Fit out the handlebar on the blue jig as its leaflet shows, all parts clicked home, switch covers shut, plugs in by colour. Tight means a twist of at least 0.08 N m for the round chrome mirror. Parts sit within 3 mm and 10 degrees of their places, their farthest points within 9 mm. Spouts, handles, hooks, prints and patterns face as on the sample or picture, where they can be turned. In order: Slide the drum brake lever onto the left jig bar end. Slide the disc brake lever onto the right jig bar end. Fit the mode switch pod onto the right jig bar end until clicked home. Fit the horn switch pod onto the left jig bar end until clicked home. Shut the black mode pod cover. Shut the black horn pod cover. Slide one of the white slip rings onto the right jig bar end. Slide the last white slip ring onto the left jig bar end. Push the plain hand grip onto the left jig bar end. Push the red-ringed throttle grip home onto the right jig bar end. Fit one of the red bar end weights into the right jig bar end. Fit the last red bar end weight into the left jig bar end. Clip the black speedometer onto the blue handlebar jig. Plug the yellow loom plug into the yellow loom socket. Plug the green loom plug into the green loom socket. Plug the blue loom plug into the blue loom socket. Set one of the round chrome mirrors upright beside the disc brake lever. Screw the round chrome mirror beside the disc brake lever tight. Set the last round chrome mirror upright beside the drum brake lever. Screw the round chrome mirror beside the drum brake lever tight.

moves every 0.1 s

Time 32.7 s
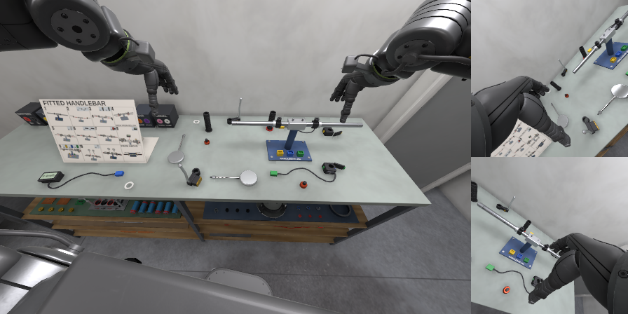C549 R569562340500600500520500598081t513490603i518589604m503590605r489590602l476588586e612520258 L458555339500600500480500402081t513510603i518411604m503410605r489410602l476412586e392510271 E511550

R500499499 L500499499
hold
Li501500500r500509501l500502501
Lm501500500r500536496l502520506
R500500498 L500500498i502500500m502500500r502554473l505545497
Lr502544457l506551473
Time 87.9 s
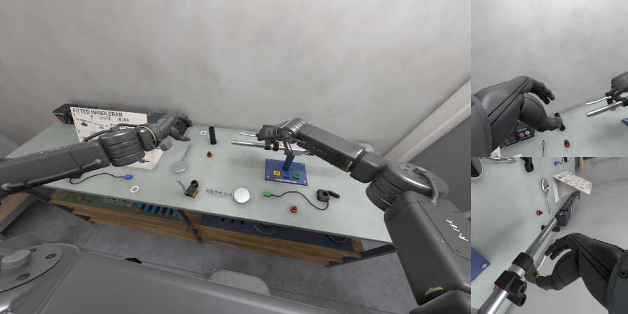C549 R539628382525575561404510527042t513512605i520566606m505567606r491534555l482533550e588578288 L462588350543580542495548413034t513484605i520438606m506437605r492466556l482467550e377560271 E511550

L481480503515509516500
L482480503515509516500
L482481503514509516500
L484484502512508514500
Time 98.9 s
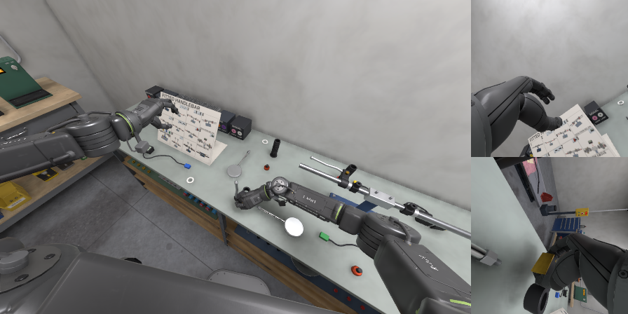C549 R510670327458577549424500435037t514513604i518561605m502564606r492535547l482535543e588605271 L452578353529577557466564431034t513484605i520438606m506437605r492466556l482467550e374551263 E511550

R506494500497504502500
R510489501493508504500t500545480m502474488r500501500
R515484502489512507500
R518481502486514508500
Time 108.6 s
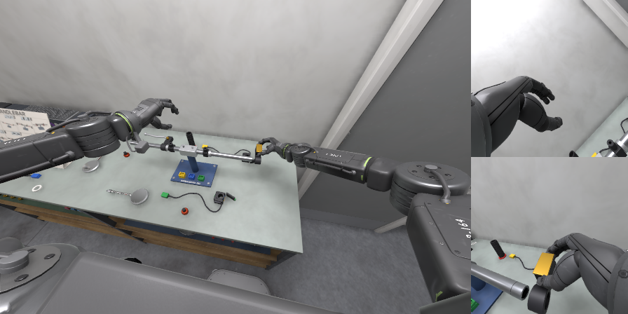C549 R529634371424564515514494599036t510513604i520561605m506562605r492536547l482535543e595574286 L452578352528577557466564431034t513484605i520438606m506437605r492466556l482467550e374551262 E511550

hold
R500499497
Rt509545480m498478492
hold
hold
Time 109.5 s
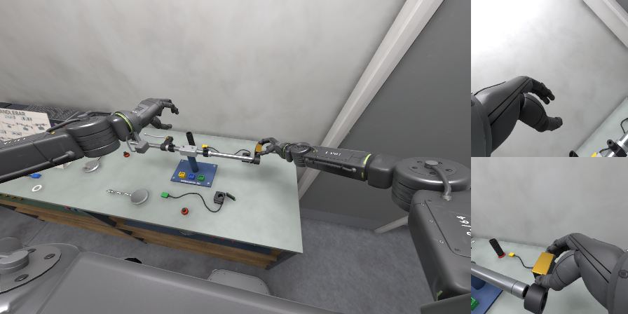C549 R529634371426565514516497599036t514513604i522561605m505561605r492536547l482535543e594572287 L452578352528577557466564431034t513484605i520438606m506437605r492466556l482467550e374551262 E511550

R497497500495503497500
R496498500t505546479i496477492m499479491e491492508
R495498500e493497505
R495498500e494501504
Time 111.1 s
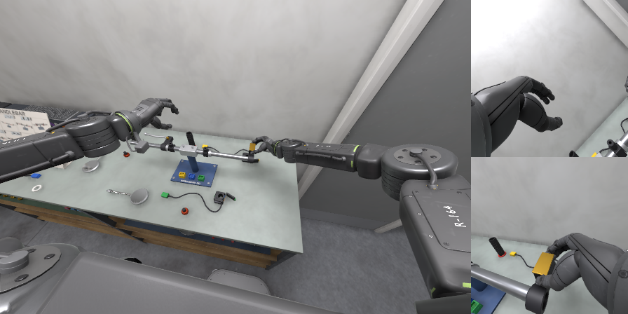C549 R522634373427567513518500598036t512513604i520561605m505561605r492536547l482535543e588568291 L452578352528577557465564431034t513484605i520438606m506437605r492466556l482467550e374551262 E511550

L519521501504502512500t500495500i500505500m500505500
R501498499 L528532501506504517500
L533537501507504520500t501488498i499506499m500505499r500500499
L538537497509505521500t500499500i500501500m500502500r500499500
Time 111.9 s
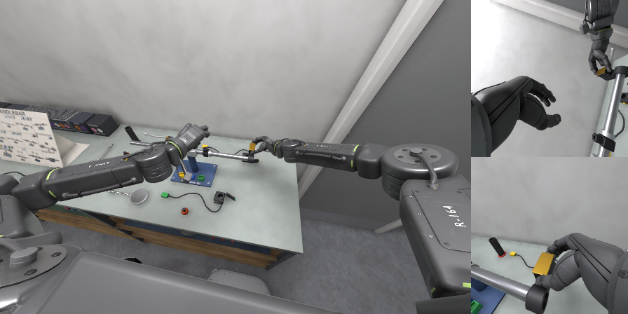C549 R522634373427567513518500598036t512513604i520561605m505561605r492536547l482535543e588568291 L474599349503570571433555449023t513479604i520443606m506443605r492466556l482467550e384576281 E511550

L548517475515506518500e534542526
L547513473516505517500
L546510473516505517500
L544507473516504517500
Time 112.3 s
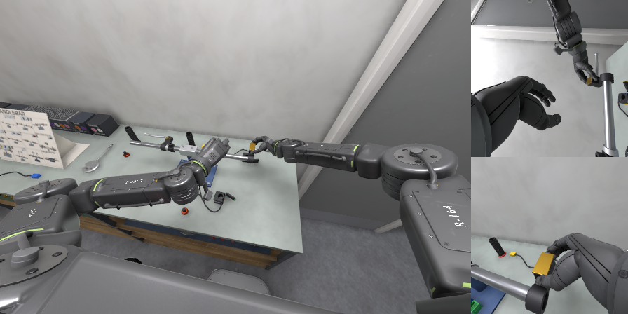C549 R522634373427567513518500598036t512513604i520561605m505561605r492536547l482535543e588568291 L489603341494555583420548463023t513479604i520443606m506443605r492466556l482467550e396590289 E511550

L541506474517503517500
L538505476517502518500e543537508
L535505478516501518500e543539499
L532505480515500518500e542541490
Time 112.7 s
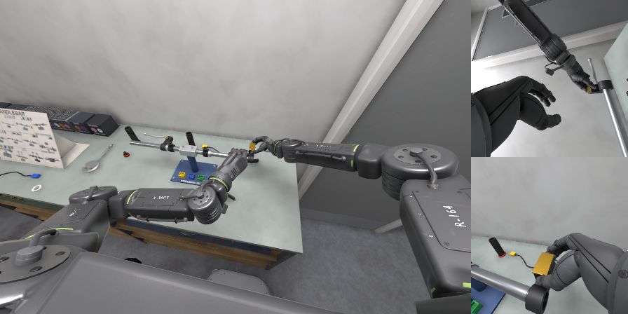C549 R522634373427567513518500598036t512513604i520561605m505561605r492536547l482535543e588568291 L501604334487536592411537473023t513479604i520443606m506443605r492466556l482467550e410603292 E511550

L529505482515499519500e540540483
L526507485515498519500e537536479
L523508487514497520500e534532477
L520510490513496520500e531529475
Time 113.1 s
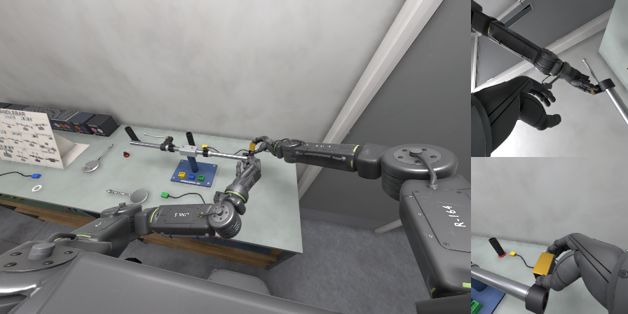C549 R522634373427567513518500598036t512513604i520561605m505561605r492536547l482535543e588568291 L510606330479516596405521475023t513479604i520443606m506443605r492466556l482467550e423616285 E511550

L518511492512496521500e528526474
L515513495511495521500e526523473
L514514496510495521500e524520472
L512516498509495522500e523518471
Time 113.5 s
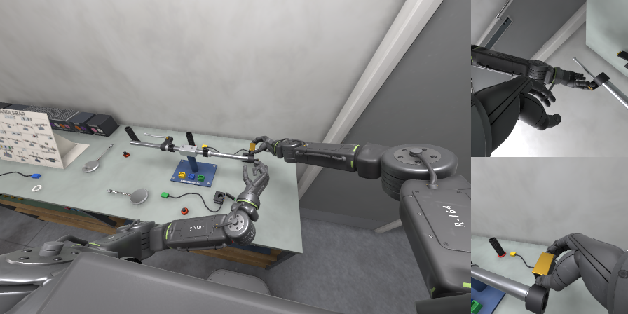C549 R522634373427567513518500598036t512513604i520561605m505561605r492536547l482535543e588568291 L515610328471497596404501471023t513479604i520443606m506443605r492466556l482467550e432624276 E511550

L510517499508495522500e521515472
L509519500507495523500e518510481
L508520501506495523500
L507521502505494523500e515504495
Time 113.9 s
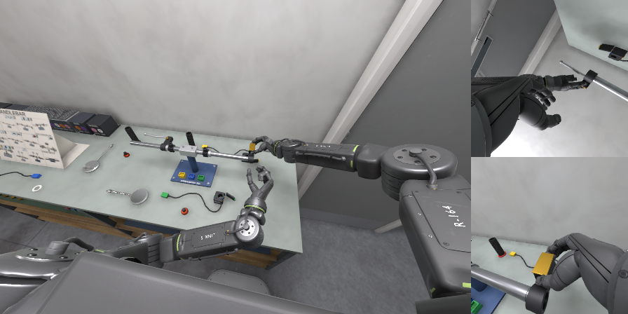C549 R522634373427567513518500598036t512513604i520561605m505561605r492536547l482535543e587568291 L518616329469481593409479465023t513479604i520443606m506443605r492466556l482467550e438628269 E511550

L505521503505494523500e516505490
L504523504504494523500e515505490
L504524504503495523500
L504525504502495523500
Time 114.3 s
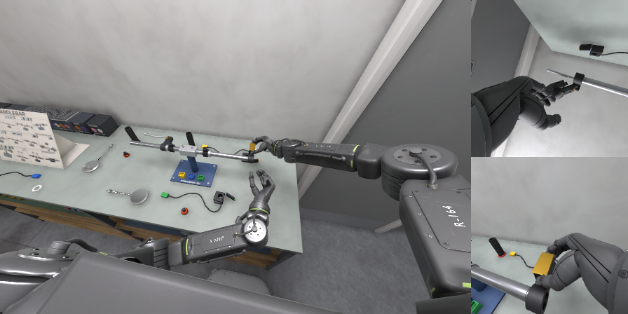C549 R522634373427567513518500598036t512513604i520561605m505561605r492536547l482535543e587568291 L519623330469468589420458457023t513479604i520443606m506443605r492466556l482467550e443630266 E511550

L504526504501495523500
L503527505500495523500
L502528505500495523500
L501529505499496524500
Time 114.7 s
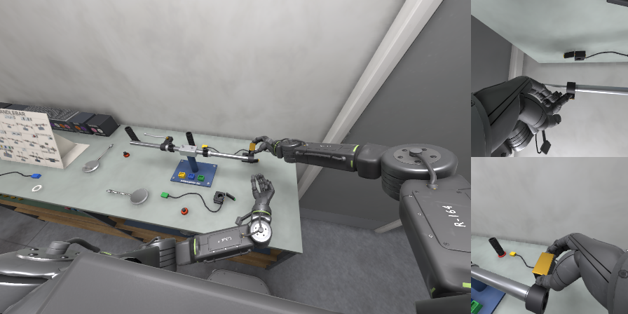C549 R522634373427567513518500598036t512513604i520561605m505561605r492536547l482535543e587568291 L521632332474459587437439452023t513479604i520443606m506443605r492466556l482467550e447630266 E511550

Rt508546479i497476492 L501529506499496524500
L502529508498496524500
L503529512498496523500
L504526521498496521500
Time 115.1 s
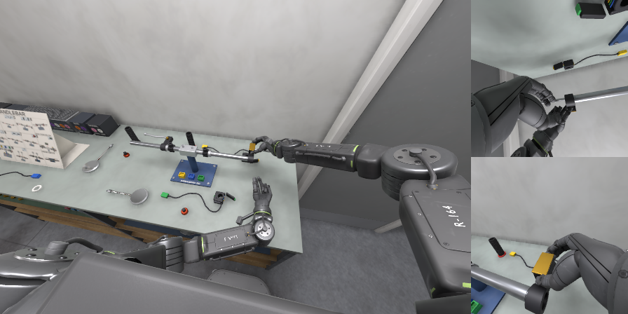C549 R522634373427567513518500598036t513513604i520561606m505561605r492536547l482535543e587568291 L522642336482453587459423450024t513479604i520443606m506443605r492466556l482467550e452629267 E511550

L505522530498496518500
L506512538
L506503541499499506500
L505494538
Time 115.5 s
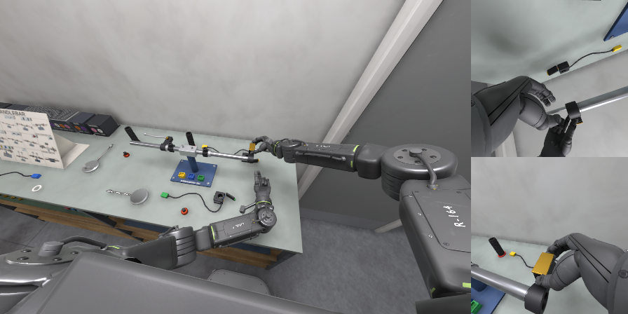C549 R522634373427567513518500598036t513513604i520561606m505561605r492536547l482535543e587568291 L525646348486452586471419450024t513479604i520443606m506443605r492466556l482467550e460627272 E511550

L503489534e508487526
L501486529
L500485525
L499489517
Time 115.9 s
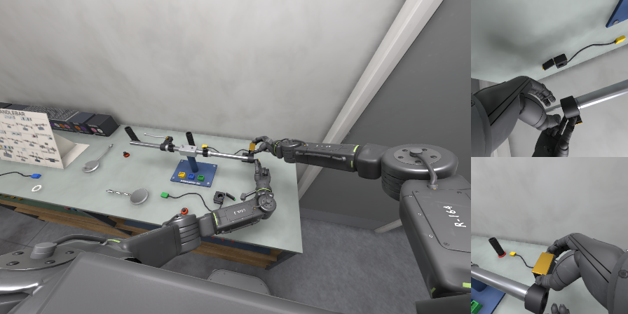C549 R522634373427567513518500598036t513513604i520561606m505561605r492536547l482535543e587568291 L526642358486452587471418450024t513479604i520443606m506443605r492466556l482467550e462623280 E511550

hold
hold
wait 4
Rt506546479 L498499499
hold
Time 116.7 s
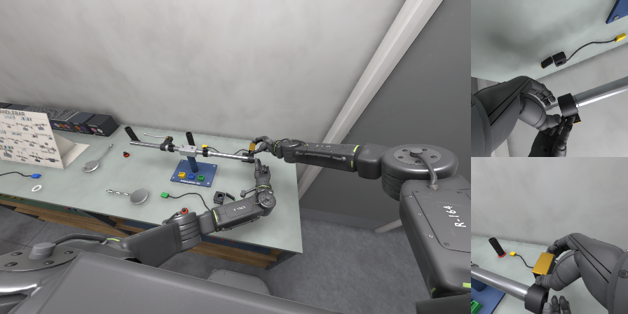C549 R522634373427567513518500598036t513513604i520561606m505561605r492536547l482535543e587568291 L525642360486452587471418450024t513479604i520443606m506443605r492466556l482467550e462622281 E511550

L498499499
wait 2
L498499499
L496499499
R494498499 L492499500
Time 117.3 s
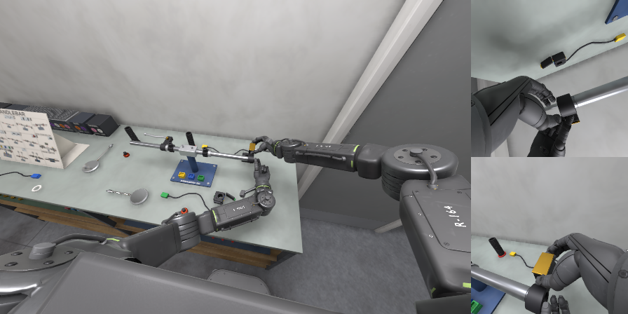C549 R522634373427567513518500598036t513513604i520561606m505561605r492536547l482535543e587568291 L525642360486452587471418450024t513479604i520443606m506443605r492466556l482467550e461622281 E511550

R488498500 L487499501
R481499502 L481499502
R476499503 L476499503
R470499504 L469499504
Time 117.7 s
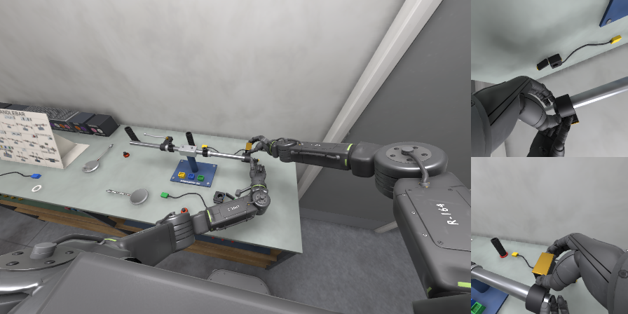C549 R517634374427567513518500598036t512513604i520561606m505561605r492536547l482535543e584568293 L520642361486452587471418451024t513479604i520443606m506443605r492466556l482467550e456623281 E511550

R466498505 L465499505
R463498505e469505511 L462499506
R461498505e467506510 L461499506
R460499505e465507509 L461498506
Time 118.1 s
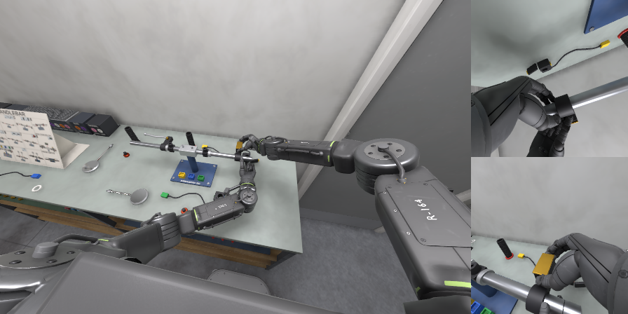C549 R505634376427567513518501598036t513513604i520561606m504561605r492536547l482535543e575569296 L508642363486452587471418451024t512479604i520443606m506443605r492466556l482467550e446624281 E511550

R460499506e463506508 L460498506
R460499505e461503507 L460499506
R461499505e459503506 L460499506
R462499505e459504504 L462499505
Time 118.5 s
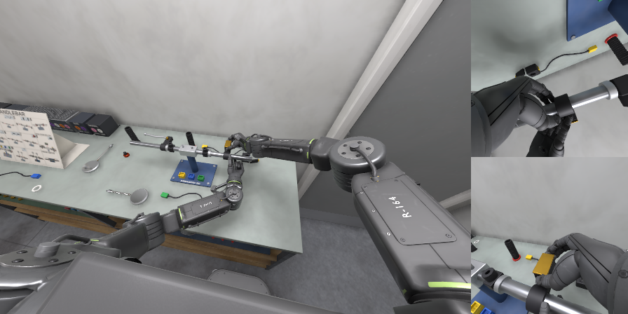C549 R492634379427567512518501598036t513513604i520561606m504561605r492536547l482535543e563570299 L495642366487452587471418451024t512479604i520443606m506443605r492466556l482467550e435622281 E511550

R464499505e460505502 L464499505
R470498504t504545479e466505500 L471499504
R478498502e472503500 L478498503
R487498500e483502499 L487499501
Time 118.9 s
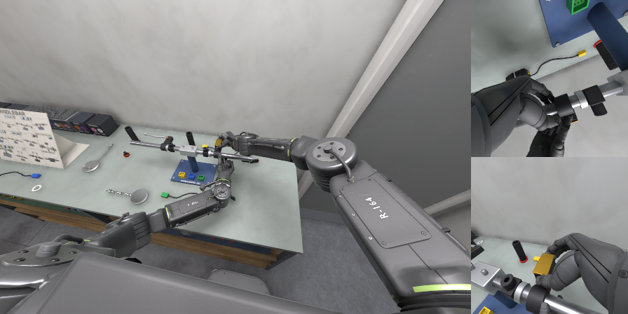C549 R482634381427567512518501598036t512513604i520561606m504561605r492536547l482535543e552571299 L485641368486452587471418450024t512479604i520443606m506442605r492466556l482467550e427620280 E511550

Re490501500 L494499500t501499501
hold
hold
hold
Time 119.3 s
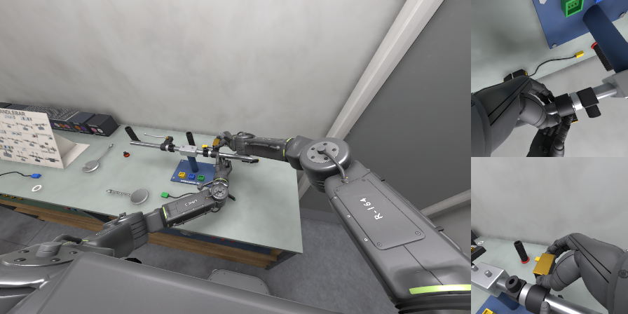C549 R480634381427567513518501598036t513513604i520561606m504561605r492536547l482535543e550571299 L483641368486452587471418450024t513479605i520443606m506442606r492466556l482467550e426620280 E511550

R501499498500500500500
Lt501499500
Lt501499499
hold
Lt500500499
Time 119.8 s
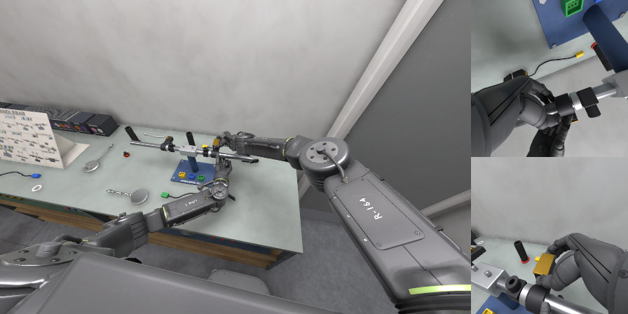C549 R480634381427567513518501598036t513513604i520561606m504561605r492536547l482535543e550571299 L483641368486452587471418450024t513478604i520443606m506442606r492466556l482467550e426620280 E511550

hold
L502499499m499501499
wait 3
Rt504543482i497478493m500481493 Lt500498500i500502500m500499500
Rt502535488i498482495m500485495l500500499 Lt500497500i500503500m501501500r500500499
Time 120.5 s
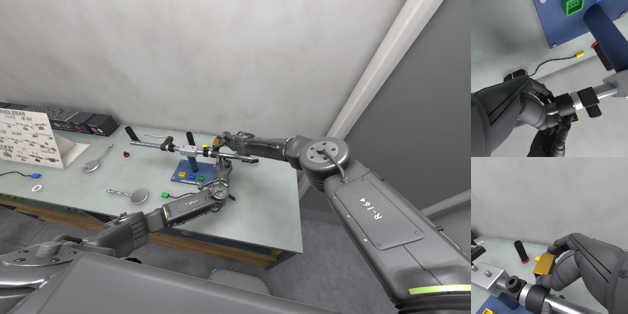C549 R480634381427567513518501598036t512513604i520561606m504561606r492536547l482535543e550571299 L484641368486452587471418450022t513478604i520444606m505442605r492466556l482467550e426620280 E511550

Rt501530491i499485496m500488496 Lt501492498i500505499m500504499r500500498l500500499
Rt501526493i499487497m500489497 Lt501487496i499507498m500507498r500500497l501500498
Rt500524494i499488497m500491497 Lt501487496i499507498
Rt500522495i499489497 L497499499t501487497i499507498m500507498r500500498l501500498
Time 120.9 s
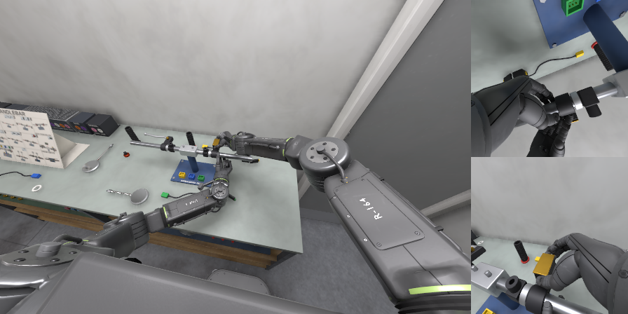C549 R480634381427567513518501598037t512513604i520562606m504562606r492536547l481535542e550571299 L484641368486452587471418450018t513475604i520446605m505444605r492466553l482467548e426620281 E511550

Rt500520496m501492498e501505499 L494499499r500500498l500500498
Rt500519496i499489498m501493498 L491499500r500500498
Ri499490498 L490499501t503489497i499506498r500500498l500500498
R500498498t499518497 L489499501t504492498i500505499m500505499r500500498
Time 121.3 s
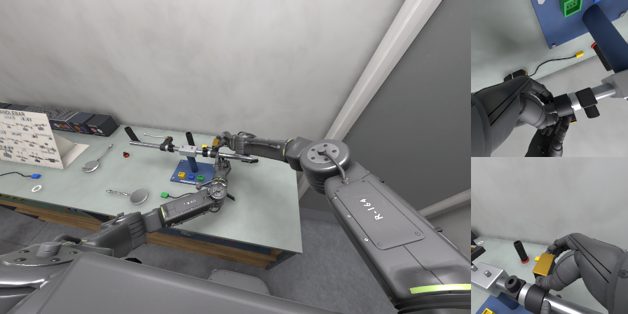C549 R480634381427567513518501598037t513513604i521562605m505562606r492536547l481535542e549572299 L482641368487452587471418451017t510475604i519446605m505443605r492466551l482467546e424620280 E511550

L488499501t504495499i500503499m500504499r500500498l500499498
L488499502t505498500i501502500m500502499r500499498
Rt498517497i499490498m500494498 Lt503499500r500499499
Lt503497500r500499500l500500501
Lt503496499i502503499m500504499
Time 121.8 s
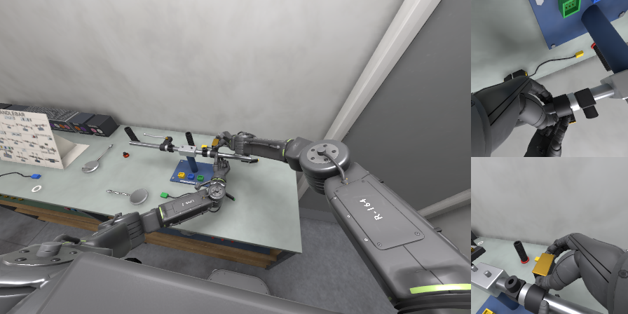C549 R479634381427567513518501598037t513512605i521562605m505562605r492536547l481535542e548573299 L481641368488452587470418451019t510475604i518445605m505442605r492466549l482466545e422619280 E511550

Lt503495499
Lt503496499l500500499
L490499501500498500500t504493498i502505499m500505498r500499499
Lt504490497i501506499m500507498
Lt504489497i501507499r500499498l500499499
L487500502t504488496i501508498m500508497
Re501503500 L484500503t504489497
